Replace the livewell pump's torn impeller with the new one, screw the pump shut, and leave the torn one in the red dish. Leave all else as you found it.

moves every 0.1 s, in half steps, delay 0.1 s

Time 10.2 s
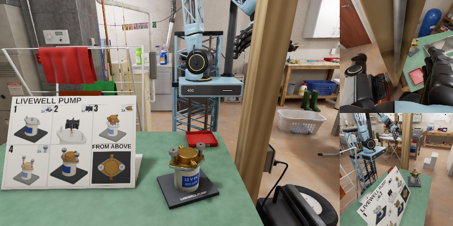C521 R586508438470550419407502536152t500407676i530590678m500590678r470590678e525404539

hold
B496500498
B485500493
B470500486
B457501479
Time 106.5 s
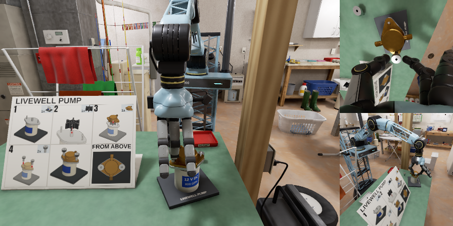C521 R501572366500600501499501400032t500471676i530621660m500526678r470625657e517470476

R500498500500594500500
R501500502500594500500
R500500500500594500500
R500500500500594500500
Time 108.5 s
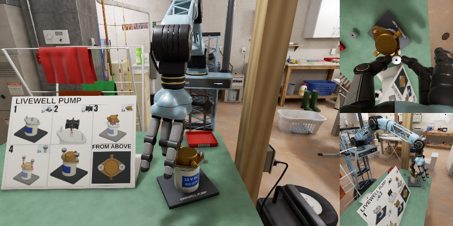C521 R501572366500600501476501403021t500477675i530602673m500521677r470603673e519470475

R498498501500406500500i500497501r500496502
R498500501500406500500
R498500501500406500500i500497501
R500498500500406500500i500496502r500498500
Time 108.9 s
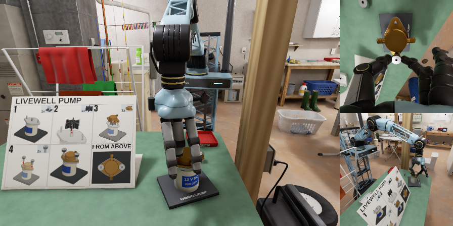C521 R501572366500600501534501406021t500477675i530599675m500521677r470599675e515470476

R500500500500406500500
R500500500500406500500i500497501r500497501
R498500501500404500500
R498500501500404500500
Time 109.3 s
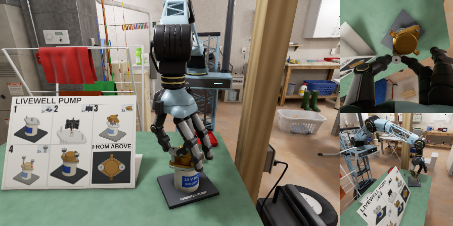C521 R501572366500600500590500456021t500477675i530594676m500521677r470596676e509472477

R498500501500406500500
R500500500500406500500
R500500500500406500500
R500500500498408501500
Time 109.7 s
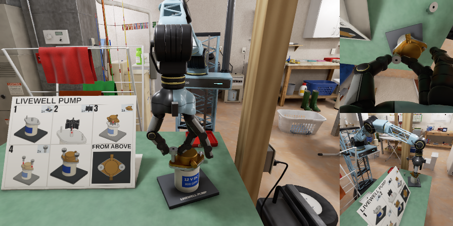C521 R501572366500600500599500514021t500477675i530594676m500521677r470595676e506473477

R500500500498410501500e472510507
R500500500500410500500
R498500501500412500500t500506498m500490497
R498500501500434500500t500503499m500496499
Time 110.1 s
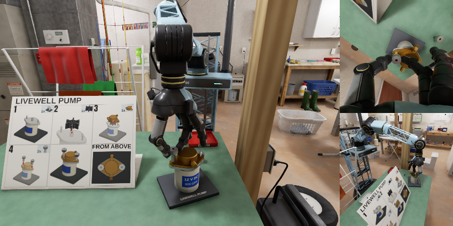C521 R501572366500600500570500571021t500477675i530594676m500521677r470595676e501475478

R498500501500464500500t500499500m500501500
R500500500500486500500
Rt500499500
Rt500499500m500501500
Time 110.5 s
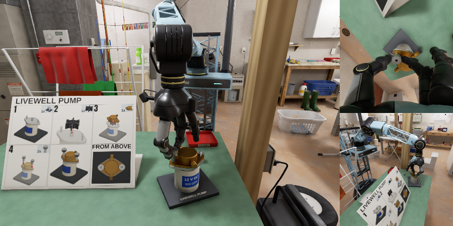C521 R501572366500600500551500586024t500476675i530594676m500523678r470595676e499476479

Rt500497500m500502500
R500500500500504500500t500497500m500503500
R500500500500530500500i500504498m500502500r500504498
R500500500500564500500t500498500i500515492r500515492
R502498499500584500500i500517491m500501500r500517491
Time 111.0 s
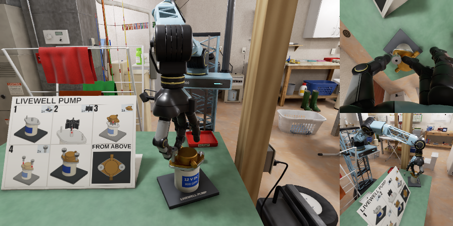C521 R501572366500600500557500582029t500473676i530595676m500525678r470596676e499476479

R500498500500590500500i500516490r500516490
R500500500500592500500i500514490r500515489
R500500500500592500500t500499500i500512491r500512491
R500498500500594500500r500508493
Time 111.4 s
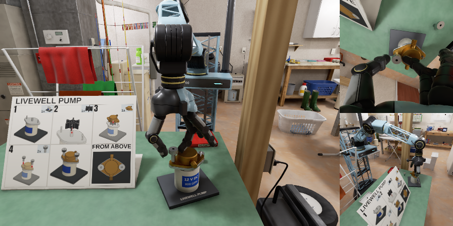C521 R501572366499600500597501525031t500472676i530617663m500526678r470619662e505473478

R500498500500594500500i500505496
R500500500500594500500r500502498
R500500500500594500500i500502498
R501500502500594500500
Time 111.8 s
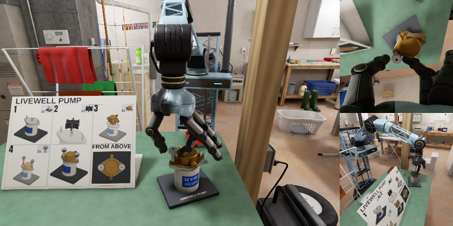C521 R501572365499600500594501467032t500471676i530623658m500526678r470624657e509472477

R499500503500594500500
R501500502499594498500
R500498500499594498500
R500498500500594500500
